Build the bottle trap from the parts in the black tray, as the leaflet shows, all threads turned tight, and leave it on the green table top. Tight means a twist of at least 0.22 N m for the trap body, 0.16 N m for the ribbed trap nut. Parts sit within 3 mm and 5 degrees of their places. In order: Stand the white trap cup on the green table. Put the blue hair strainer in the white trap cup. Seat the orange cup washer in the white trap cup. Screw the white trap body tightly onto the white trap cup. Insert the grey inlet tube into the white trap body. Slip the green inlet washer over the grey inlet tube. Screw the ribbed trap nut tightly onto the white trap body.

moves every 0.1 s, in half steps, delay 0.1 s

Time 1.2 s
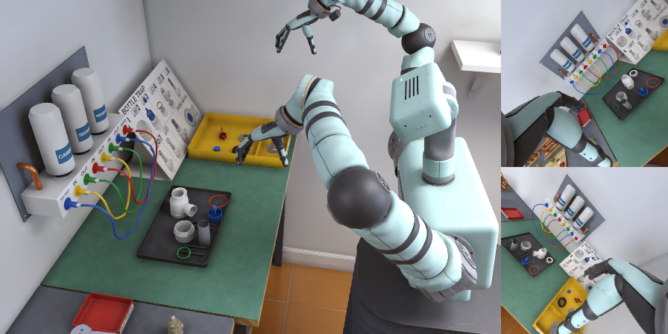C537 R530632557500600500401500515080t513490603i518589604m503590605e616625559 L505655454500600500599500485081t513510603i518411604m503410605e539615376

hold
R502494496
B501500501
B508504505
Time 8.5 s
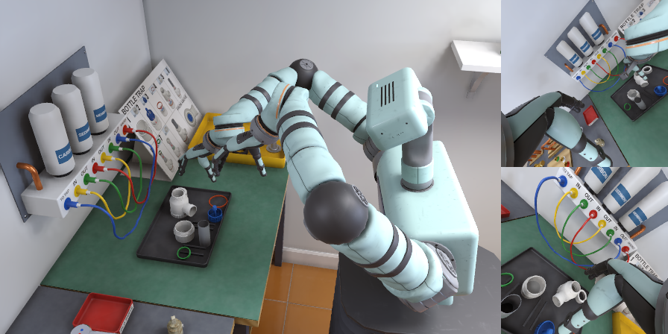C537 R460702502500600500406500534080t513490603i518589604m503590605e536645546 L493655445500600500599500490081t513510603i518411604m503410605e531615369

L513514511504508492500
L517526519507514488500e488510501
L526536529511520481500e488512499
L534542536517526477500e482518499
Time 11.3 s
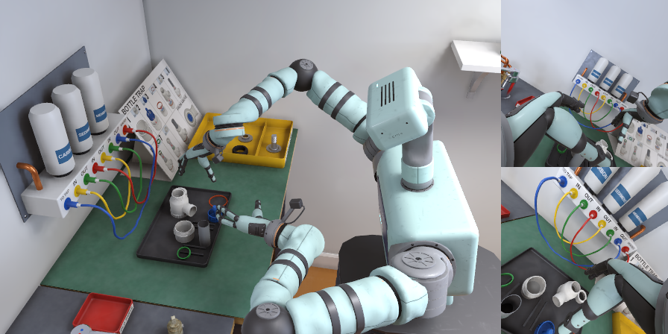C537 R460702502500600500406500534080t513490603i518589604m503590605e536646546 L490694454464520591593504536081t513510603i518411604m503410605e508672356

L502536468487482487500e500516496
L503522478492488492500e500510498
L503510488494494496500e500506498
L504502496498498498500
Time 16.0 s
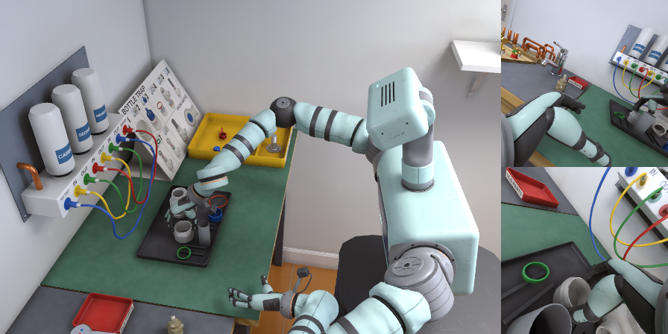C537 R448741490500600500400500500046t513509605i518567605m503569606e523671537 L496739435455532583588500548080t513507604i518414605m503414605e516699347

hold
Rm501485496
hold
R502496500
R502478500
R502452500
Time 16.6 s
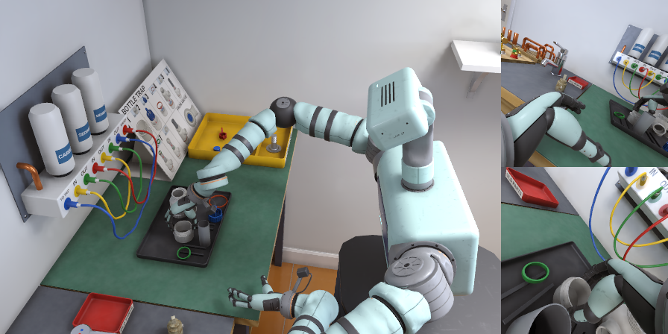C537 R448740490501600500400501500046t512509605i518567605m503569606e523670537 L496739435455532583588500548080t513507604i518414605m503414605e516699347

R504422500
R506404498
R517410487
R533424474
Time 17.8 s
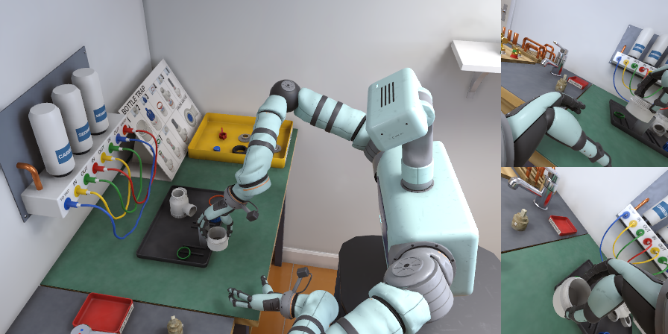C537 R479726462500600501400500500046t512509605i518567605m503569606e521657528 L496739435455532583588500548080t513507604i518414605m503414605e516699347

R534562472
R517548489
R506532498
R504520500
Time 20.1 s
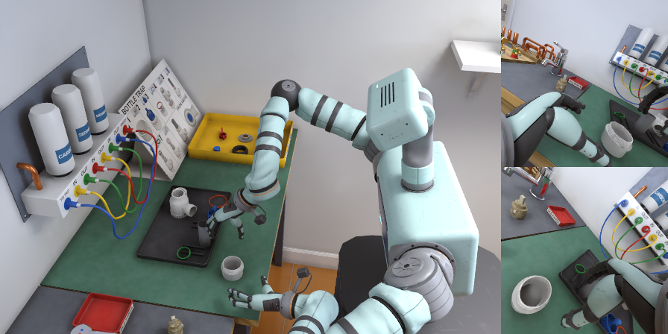C537 R480726475501600500401501511065t512500605i518578606m503578606e528654540 L496739435455531584588500548080t513507604i518414605m503414605e516699347

R468486614502518502500
R468496614502518500500
R472512604500516500500
R477524587500514502500
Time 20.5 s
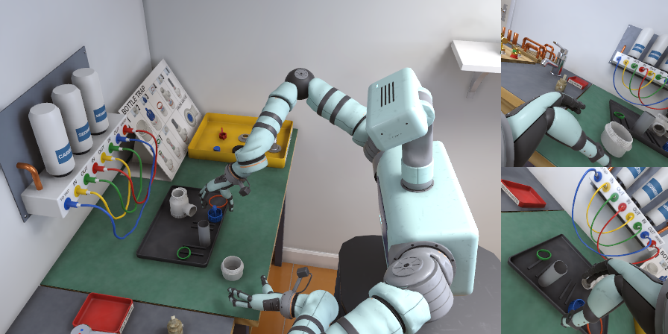C537 R472724500500600500403500524065t512500605i518578606m504578606e538655553 L496739435455532584588500548080t513507604i518414605m503414605e516699347

R485530555502510502500
R493530524
R498522508
R502512500
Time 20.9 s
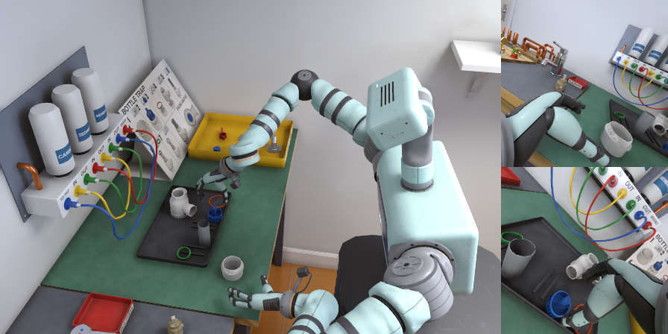C537 R469731511500600500404500530065t512500605i518578606m504578606e539659555 L496739435455532583588500548080t513507604i518414605m503414605e516699347

hold
hold
hold
R502514498t500504500i500496500m500496500
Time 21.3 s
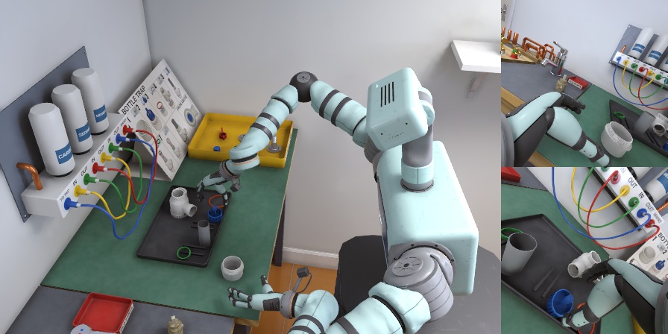C537 R469733511500600501404500529065t512500605i518578606m504578606e538659555 L496739435455532583588500548080t513507604i518414605m503414605e516699347

R504528498498502498500
R504528498m500496500
R502520498t500504500i500496500m500495500
Rm500495500
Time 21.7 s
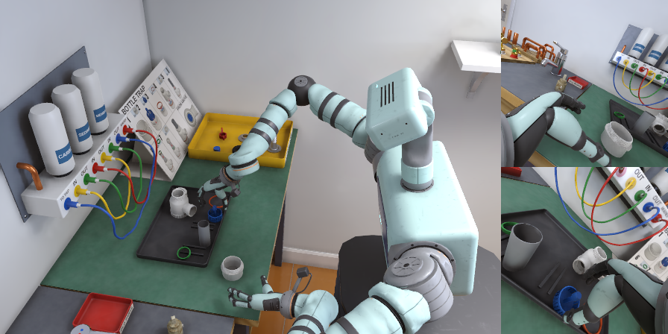C537 R469739510501600500405501530056t513504605i518574606m504573606e537663554 L496739435455532583588500548080t513507604i518414605m503414605e516699347

Rt500504500i500496500m500495500
R502496500t500504500i500496500m500495500
Rt500504500i500496500m500494500
Rt500504500i500496500m500494500
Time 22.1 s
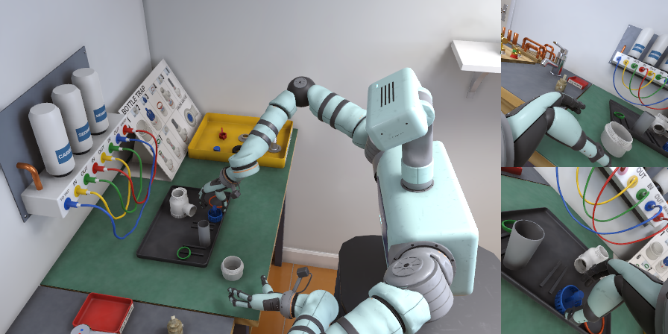C537 R469739510501600500405501530046t513509605i518569606m504567606e537663554 L496739435455532583588500548080t513507604i518414605m503414605e516699347

Rt500504500i500495500m500494500
Rt500504500i500495500m500494500
Rt500504500i500495500m500494500
Rt500504500i500494500m500494500
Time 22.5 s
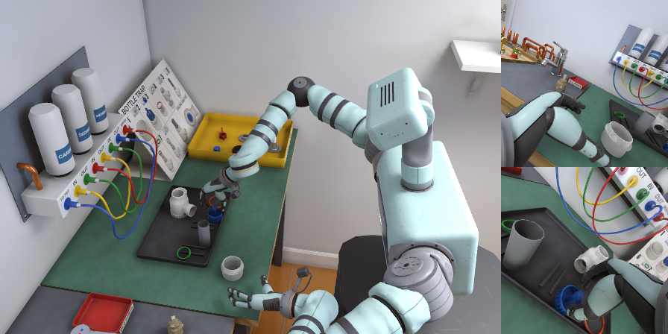C537 R469739510501600500405501530035t513513605i518563606m504560606e537663554 L496739435455532583588500548080t513507604i518414605m503414605e516699347

Rt500504500i500494500m500494500
Rt500505500i500494500m499494500
Rt500505500i500494500m499494500
Rt500506500i500494500m500494500
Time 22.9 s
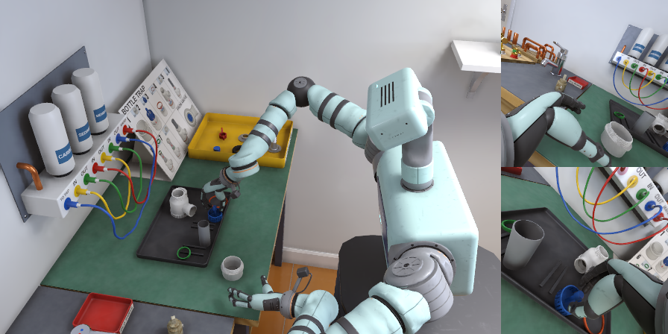C537 R469739510501600500405501530023t513518605i518556606m503552606e537663554 L496739435455532583588500548080t513507604i518414605m503414605e516699347

Rt500506500i500494500
Rt500506499i500493499m500497499
Rt500506499
Rt500505500i500497500
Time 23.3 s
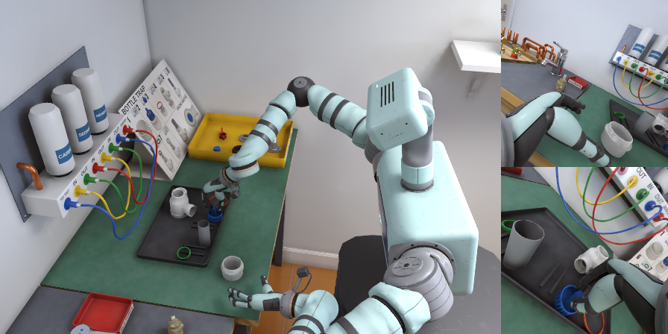C537 R469739510501600500405501530010t513525604i518548605m503548605e537663554 L496739435455532583588500548080t513507604i518414605m503414605e516699347

Rt500504500
Rt500499500
Rt500505498i500496498m500498499
R502494500i500495498
R502476498i500496498
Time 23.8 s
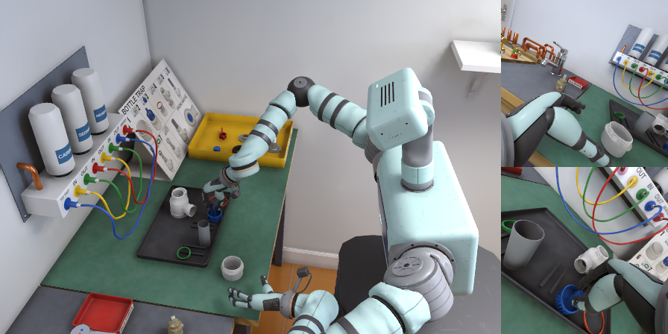C537 R469739510501600500405501530007t513527604i518547605m503547605e537663554 L496739435455532583588500548080t513507604i518414605m503414605e516699347

R504452494t501508498i499495498m500496499
R511430475t501509498i499494498
R515416453500502500500t501510497i499494498
R524426425500504500500t501510497i500493498
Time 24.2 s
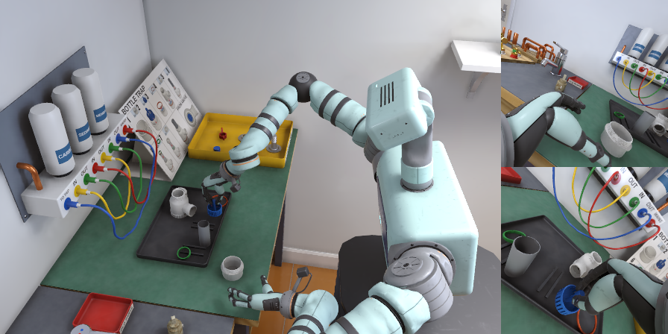C537 R471728507500600499405501530006t513528604i517547605m503546605e538655553 L496739435455532583588500548080t513507604i518414605m503414605e516699347

R530444400500506500500t501511496i500492497m501496498
R534466386500506500500t501512496i500491497m501495498
R533484382500506500500t501513496
R535500382500506498500
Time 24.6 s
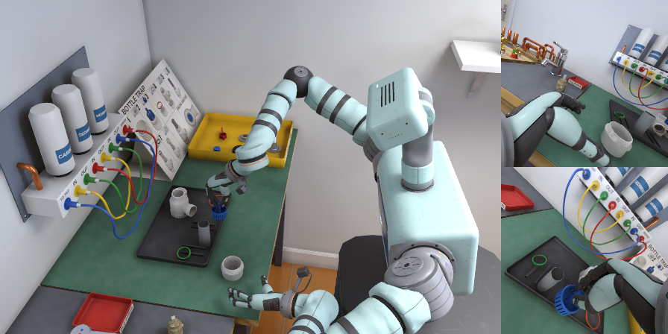C537 R477718485500600500406500534005t513529604i518546605m503546605e528649538 L496739435455532583588500548080t513507604i518414605m503414605e516699347

R536512384500506498500t501512496
R532522398500506500500
R526528420t501510497i499493497
R517528451498502500500t501509497i499494497
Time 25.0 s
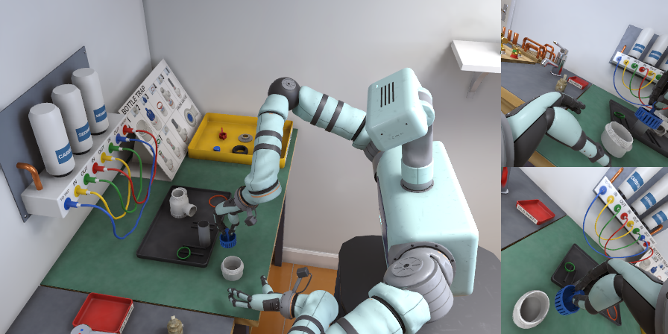C537 R484721461501600500408500539005t513529604i518546605m503546605e520650518 L496739435455531583588500548080t513507604i518414605m503414605e516699347

R509524477t501508498i499494498m500496498
R504514494
R502506500
Rt500506499i499496499m500497499
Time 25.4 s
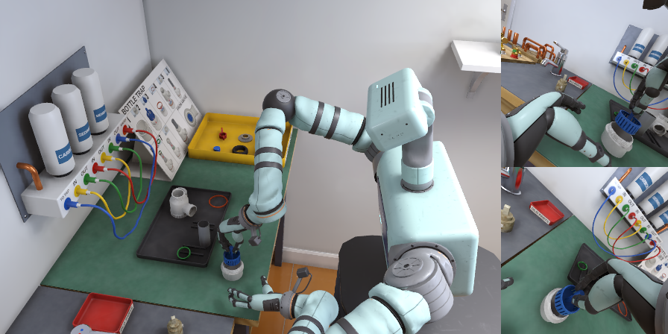C537 R485726456501600500408501540005t513528604i518546605m503546605e518653514 L496739435455532583588500548080t513507604i518414605m503414605e516699347

Rt500505498m501498499
Ri499497498
Rt500504499i500497499
Ri500498499
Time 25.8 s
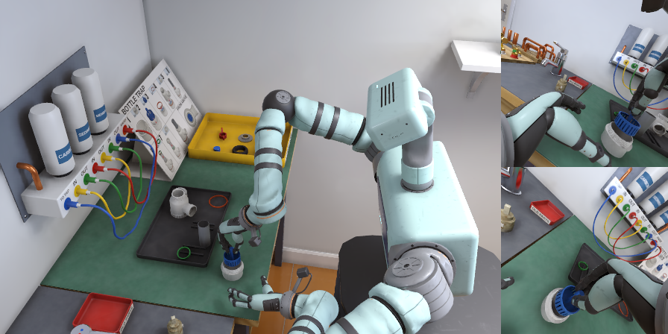C537 R485727455501600499408501539006t513527604i518546605m504546605e518653514 L496739435455531584588500548080t513507604i518414605m503414605e516699347

Rt501507498i500496498
R504498502t501509498i499495498m500497499
R504502502500500504500t501508498
R504506502
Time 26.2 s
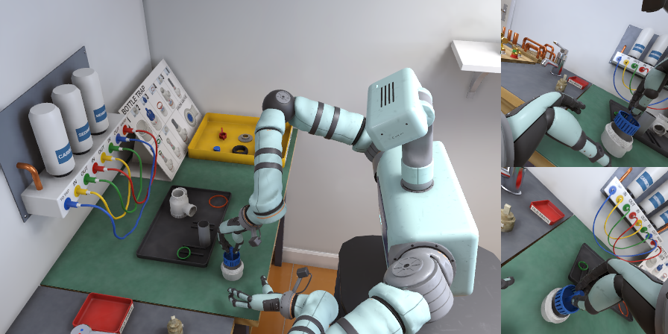C537 R485727456500600499408500539006t513528604i518546605m504546605e518653514 L496739435455531583588500548080t513507604i518414605m503414605e516699347

R502506502498500502500
R502504502t500506498i500496498
hold
R502498500i500496499
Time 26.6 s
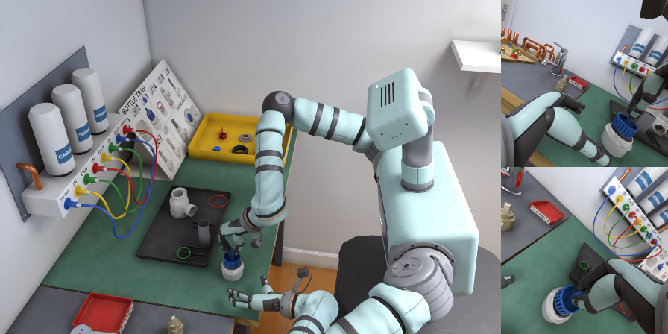C537 R485729456499600499408499539006t513527604i518546605m504546605e518654514 L496739435455531583588500548080t513507604i518414605m503414605e516699347

hold
Rt500508498i500495499
hold
Rt500507498
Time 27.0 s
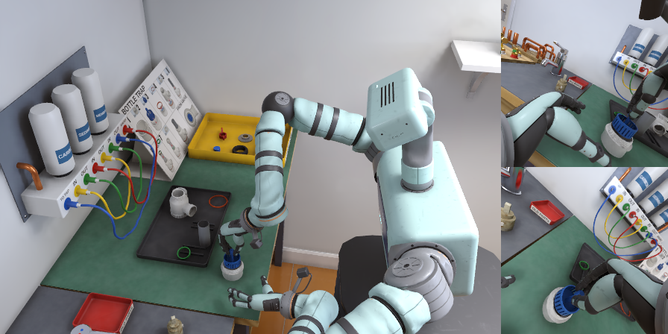C537 R485729456499600499408499539006t513528604i518546605m504546605e518654514 L496739435455531584588500548080t513507604i518414605m503414605e516699347

R502498502502500500500t500506498i499496498
R502498502504500498500t500505499i499497499
R502498502506500498500
R502498502504500498500
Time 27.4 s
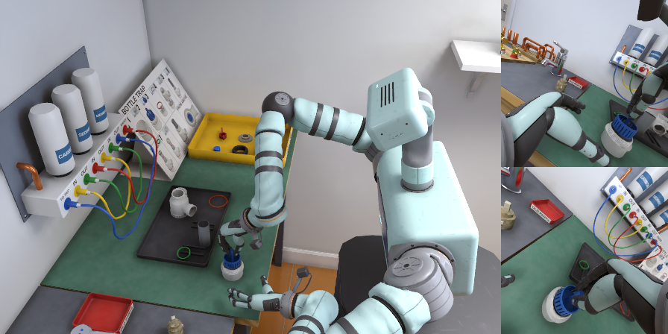C537 R485729456500600501408500539006t513527604i518546605m504546605e518654513 L496739435455531583588500548080t513507604i518414605m503414605e516699347

R502496502502500498500m500498499
Ri500497499
Rt500504499i500498499
hold
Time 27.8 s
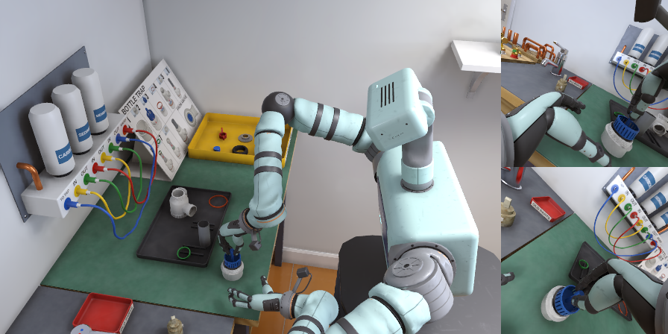C537 R485729456501600502408500539006t513527605i518546605m504546605e518653513 L496739435455531584588500548080t513507604i518414605m503414605e516699347

hold
R502498502498500502500
R502502502496500504500
R502506502
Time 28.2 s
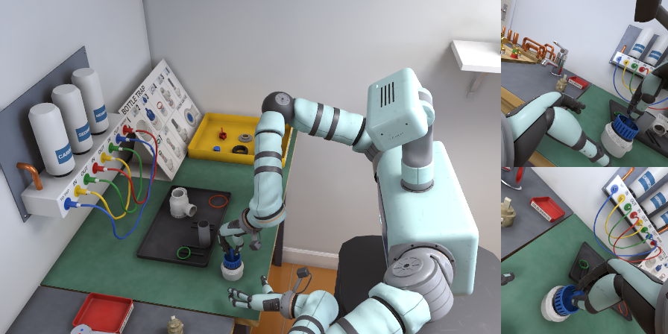C537 R485729456500600501408499539006t513527605i518547605m504546605e518654513 L496739435455531584588500548080t513507604i518414605m503414605e516699347

R502512502
R502526502
R502536500
R502534500
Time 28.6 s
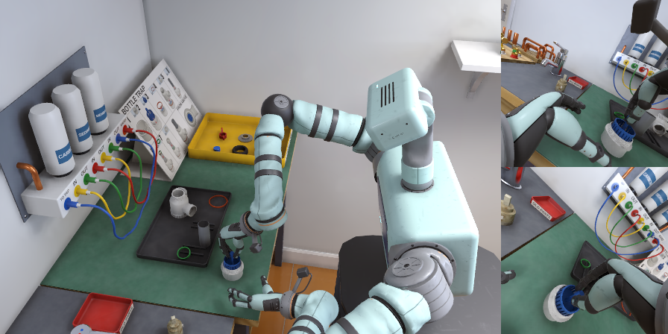C537 R485734456499600501408499539006t513527605i518547605m504546605e516658512 L496739435455531583588500548080t513507604i518414605m503414605e516699347

R502524502
R502512502
R502506502e500498494
hold
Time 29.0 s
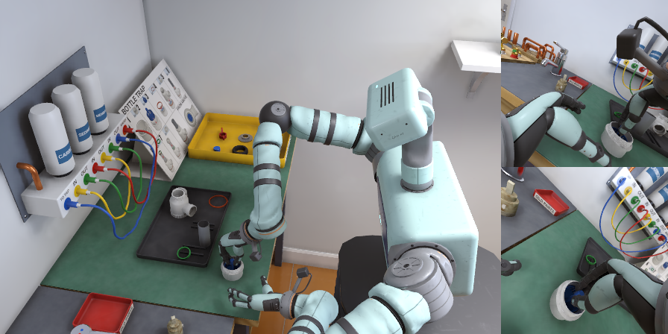C537 R485739456499600501408499539006t513527605i518547605m504546605e516659511 L496739435455531583588500548080t513507604i518414605m503414605e516699347

hold
Rt501506498i499497499
hold
Rt501505499i500497499
Rt500502500i500499500m500499500
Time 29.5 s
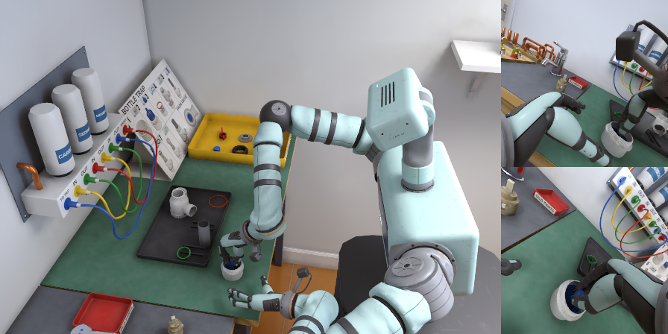C537 R485739456499600501408499539007t513527605i518547605m504546605e516659511 L496739435455531584588500548080t513507604i518414605m503414605e516699347

R502496500t500499500i500501500m500501500
Rt500499500i500502500m500502500
Rt500498500i500502500m500502500
Rt500497500i500503500m500503500
R502494502t500495500i500507500m500507500
R502476502t500497500m500508500
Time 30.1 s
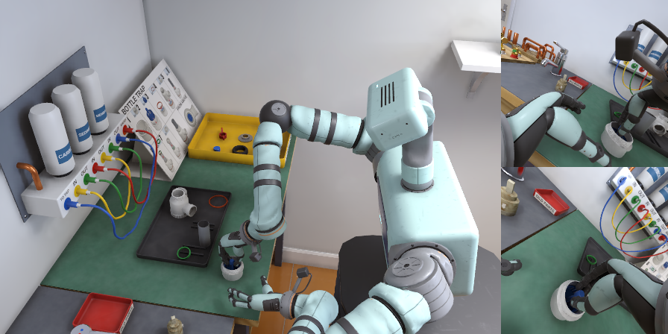C537 R485739456499600501408499539014t513523605i518551605m503550605e516659511 L496739435455531584588500548080t513507604i518414605m503414605e516699347

R504462502t500499500m500506500
R504472502
R502488500i500501500
hold
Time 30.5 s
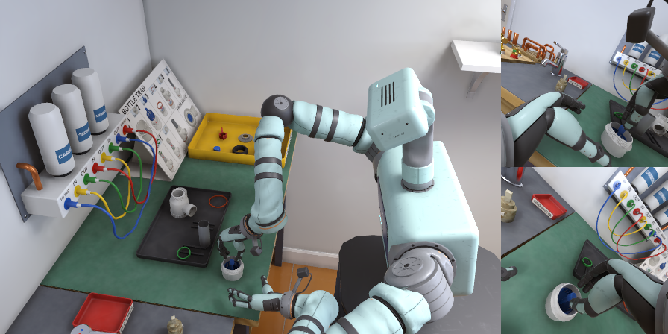C537 R485734456499600501408499539020t513522605i518555605m503556605e517655512 L496739435455531584588500548080t513507604i518414605m503414605e516699347

hold
hold
R502496502
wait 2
R500498502
hold
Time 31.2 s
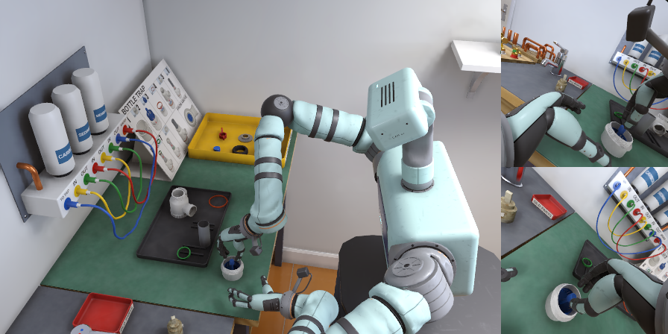C537 R485734456499600501408499539021t513522605i518555605m503556605e517655512 L496739435455531584588500548080t513507604i518414605m503414605e516699347

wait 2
R504496502i500502500m500499500
Rt499493501i499510502m500493495
Rt499481502i497522502m501484481
Rt500472500i496526500m501483468
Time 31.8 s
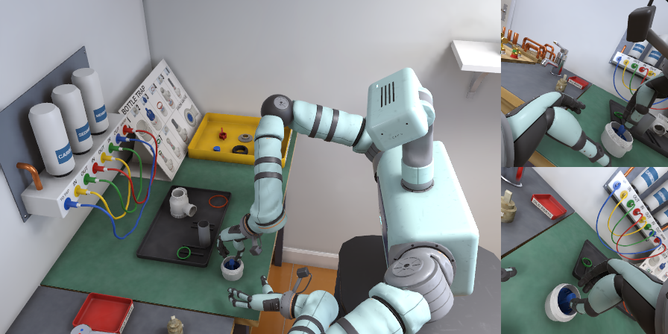C537 R485734456499600501408499539024t513519605i517561607m503552602e517655512 L496739435455531584588500548080t513507604i518414605m503414605e516699347

Rt500474497i496523496m501488467
Rm501497476
Rm501499491
Rm500500495
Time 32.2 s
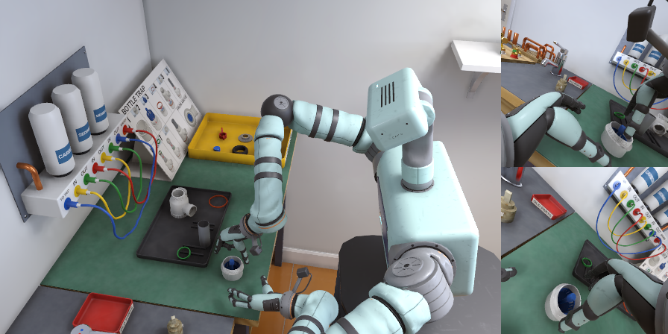C537 R485734456499600501408499539056t513492604i513585605m505537566e517655512 L496739435455531584588500548080t513507604i518414605m503414605e516699347

hold
hold
Rm500500499
R502496502t500505501i499499500
R500484508t501510499i500494497
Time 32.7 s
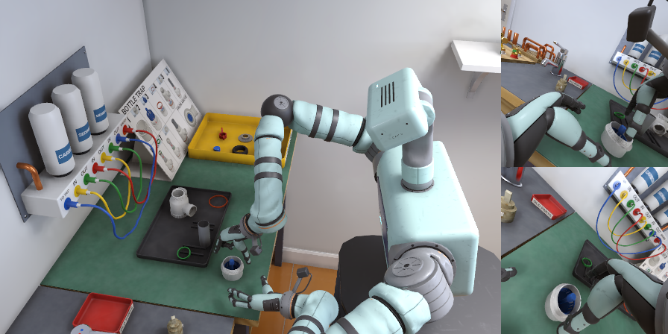C537 R485734456499600501408499539057t512491603i513585605m505537563e517655512 L496739435455531584588500548080t513507604i518414605m503414605e516699347

R497468518t500514494i500489491
R490466543t500515487i500490489
R484472567500498500500t500511488i500491488
R480482581t500511492i500491493
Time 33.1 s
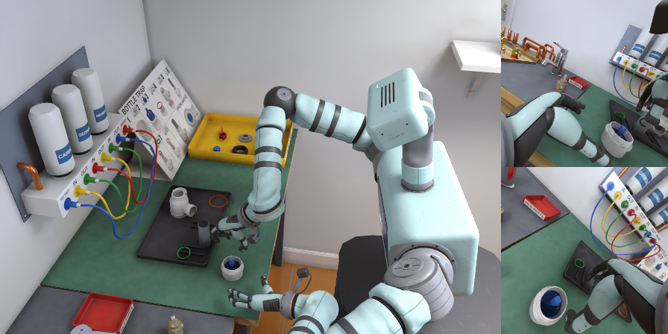C537 R483728465499600501408499539033t513508594i513571595m505537563e520651521 L496739435455531584588500548080t513507604i518414605m503414605e516699347

R479490587t501509497i501490496
R479498587500498500500t501511499i501491499
R479502587t501510500i501489500
R479504587t501508500i501495500
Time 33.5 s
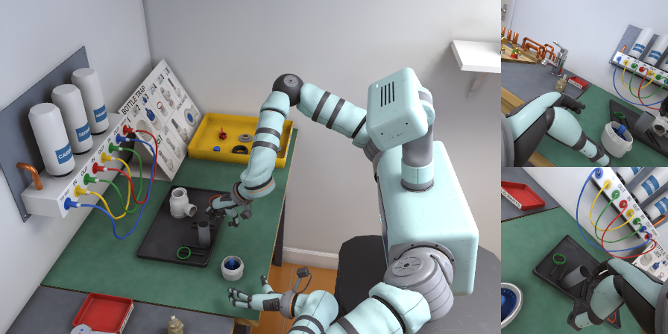C537 R477728484500600500407500538015t514520591i514559592m505537563e527651537 L496739435455532584588500548080t513507604i518414605m503414605e516699347

R479506585500498500500i501495500
R479510585t501504500i501496500
R479512585t499495499i500496499m500500499
R479514583502498500500t499495500i500499500m501500500
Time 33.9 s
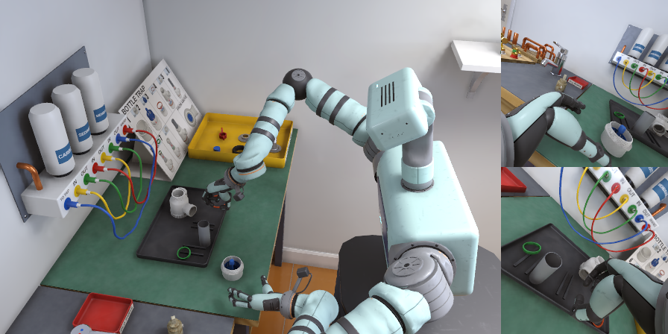C537 R472730503500600500407500537008t515525591i515554592m505536562e535653549 L496739435455532583588500548080t513507604i518414605m503414605e516699347

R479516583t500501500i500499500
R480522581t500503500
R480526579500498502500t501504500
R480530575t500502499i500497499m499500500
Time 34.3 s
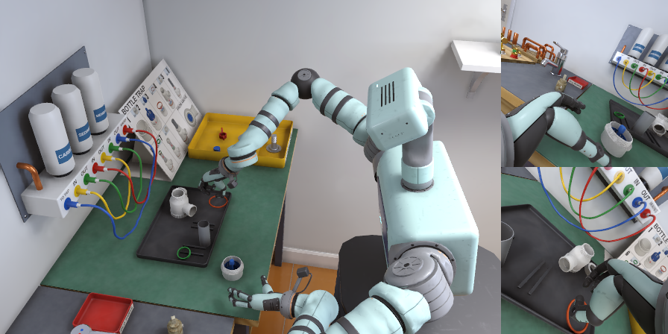C537 R467736521500600500406500535008t514524591i515553592m506536562e541658556 L496739435455532583588500548080t513507604i518414605m503414605e516699347

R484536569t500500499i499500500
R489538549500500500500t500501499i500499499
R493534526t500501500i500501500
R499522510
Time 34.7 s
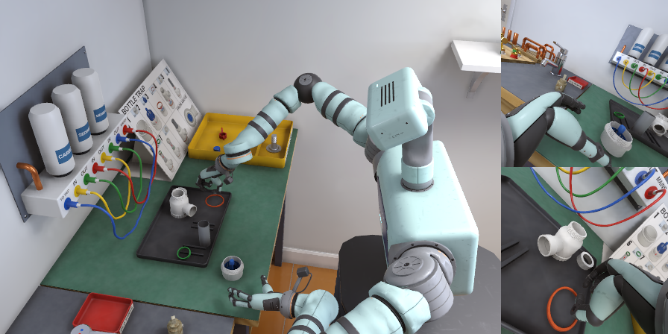C537 R464744533500600500406500535006t514526590i515552591m505536562e542663559 L496739435455532583588500548080t513507604i518414605m503414605e516699347

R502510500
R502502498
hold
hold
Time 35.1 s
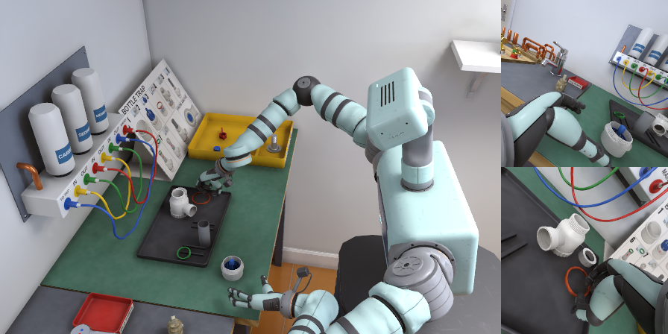C537 R464746533500600500406500535006t514526590i515552591m505536562e541664559 L496739435455532583588500548080t513507604i518414605m503414605e516699347

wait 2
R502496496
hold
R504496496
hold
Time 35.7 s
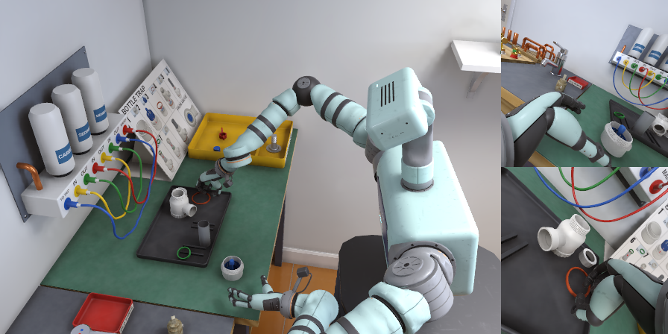C537 R464746532500600500406500535006t514526590i515552591m505536562e541664559 L496739435455532583588500548080t513507604i518414605m503414605e516699347

hold
R500488498
R500480496
R500490494
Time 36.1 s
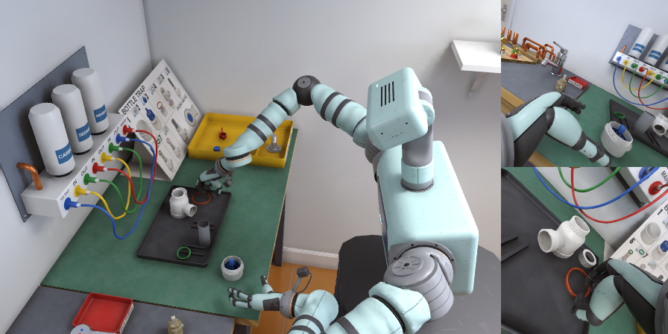C537 R464744532500600500406500535006t514526590i515552591m505536562e541663559 L496739435455532583588500548080t513507604i518414605m503414605e516699347

R500504494
R502508496
R502504500
R502500500
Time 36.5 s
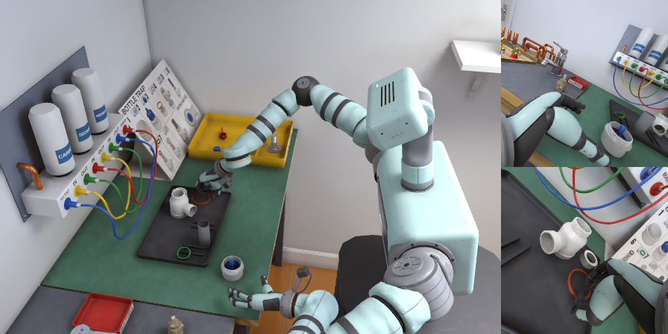C537 R464746532500600500406500535006t514526590i515552591m505536562e541664558 L496739435455532583588500548080t513507604i518414605m503414605e516699347

hold
hold
R502508500
R502516500
R502518500
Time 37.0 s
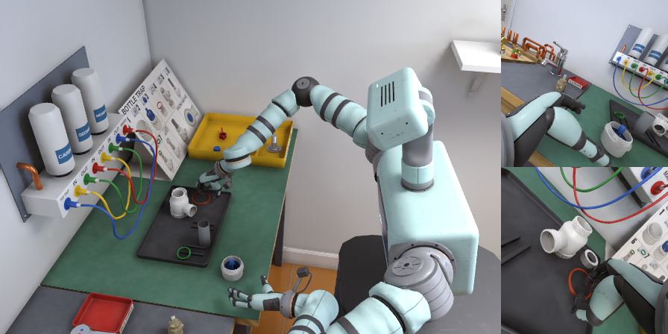C537 R464748532500600500406500535006t514526590i515552591m505536562e540666558 L496739435455532583588500548080t513507604i518414605m503414605e516699347

R500516500
R502510500
R502504500
R502500498
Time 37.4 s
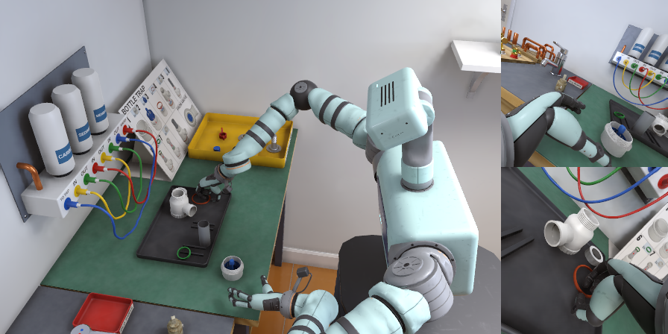C537 R464751532500600500406500535006t514526590i515552591m505536562e539668558 L496739435455532583588500548080t513507604i518414605m503414605e516699347

hold
hold
hold
R502498500t500504500i500496500
hold
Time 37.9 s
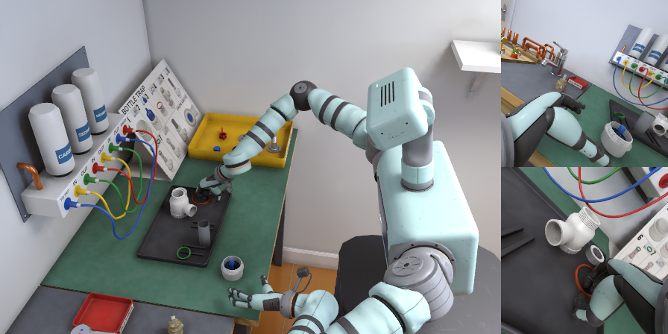C537 R464752532500600500406500535005t515527590i515552591m505536562e539668557 L496739435455532583588500548080t513507604i518414605m503414605e516699347

Rt500504500i500496500
Rt500503500i500496500
Ri500496500
Rt500503500i500496501
